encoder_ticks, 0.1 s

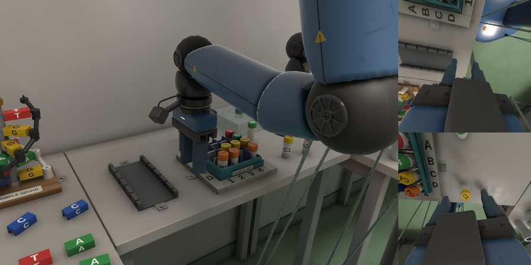R joints -16 -16 112 0 -96 1, 322 -145 96, 0 1 -100, 25 -97 -1, 75. L joints -1 -27 123 0 -95 -89, 268 211 113, 0 0 -100, -100 0 0, 38. Torso joints 819. Base. Camera -217 525 452, 75 -51 -42, -55 -84 3
1867,1861,3325,2053,957,2062,75,2032,1740,3443,2049,963,1040,38,819,0,0,2048

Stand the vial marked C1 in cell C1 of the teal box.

1868,1860,3315,2048,967,2058,75,2031,1739,3444,2048,963,1041,38,819,0,0,2048
